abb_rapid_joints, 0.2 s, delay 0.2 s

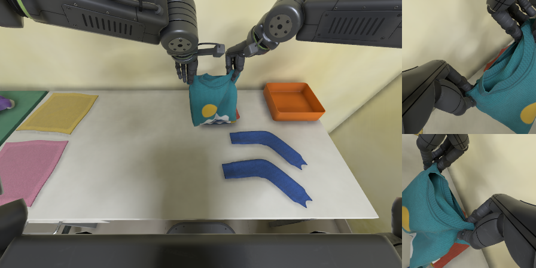R joints 125 39 -119 102 101 -46 24, 551 -100 1030, -1 0 -100, 80 59 0, 1, tips 16 31 104, 18 46 107, 3 44 107, -11 38 102, -23 40 92. L joints 130 20 -120 105 85 -62 85, 532 26 1030, 0 0 -100, -100 1 0, 0, tips 9 -34 103, 19 -42 106, 3 -42 107, -11 -38 102, -23 -40 92. Torso joints 650. Base. Head 0 54. Camera 127 -1 1310, 58 0 -81, 0 -100 0
T_ROB_R: MoveAbsJ [125.1,39.3,-118.8,102.0,101.0,-45.6,24.0], vmax, fine, tool0;
T_ROB_R: g_MoveTo 1.4;
T_ROB_R: Set_thumb [16.1,31.0,104.1];
T_ROB_R: Set_index [18.0,46.1,106.6];
T_ROB_R: Set_middle [3.1,44.1,107.4];
T_ROB_R: Set_ring [-10.7,38.4,102.4];
T_ROB_R: Set_little [-23.3,40.1,91.6];
T_ROB_L: MoveAbsJ [129.9,19.9,-119.6,104.6,85.2,-61.5,84.7], vmax, fine, tool0;
T_ROB_L: g_MoveTo 0.0;
T_ROB_L: Set_thumb [9.1,-33.5,103.1];
T_ROB_L: Set_index [19.1,-42.0,105.5];
T_ROB_L: Set_middle [2.6,-41.9,107.4];
T_ROB_L: Set_ring [-10.5,-38.2,102.0];
T_ROB_L: Set_little [-23.2,-39.7,91.9];
Set_torso [650.3];
Set_base [0.0,0.0,0.0];
Set_head [-0.1,54.3];

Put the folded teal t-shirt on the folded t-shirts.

T_ROB_R: MoveAbsJ [123.1,39.3,-118.3,97.6,101.7,-45.7,20.6], vmax, fine, tool0;
T_ROB_R: g_MoveTo 0.0;
T_ROB_R: Set_thumb [19.0,69.4,80.0];
T_ROB_R: Set_index [15.2,19.3,92.4];
T_ROB_R: Set_middle [4.6,27.5,97.6];
T_ROB_R: Set_ring [-10.3,38.7,101.9];
T_ROB_R: Set_little [-23.4,39.9,91.5];
T_ROB_L: MoveAbsJ [127.1,17.3,-119.0,98.3,85.2,-60.3,80.9], vmax, fine, tool0;
T_ROB_L: Set_thumb [18.4,-68.1,80.8];
T_ROB_L: Set_index [14.0,-17.8,91.7];
T_ROB_L: Set_middle [5.4,-26.7,97.3];
T_ROB_L: Set_ring [-10.4,-38.9,102.1];
T_ROB_L: Set_little [-23.4,-40.4,91.9];
Set_base [-0.1,0.2,0.0];
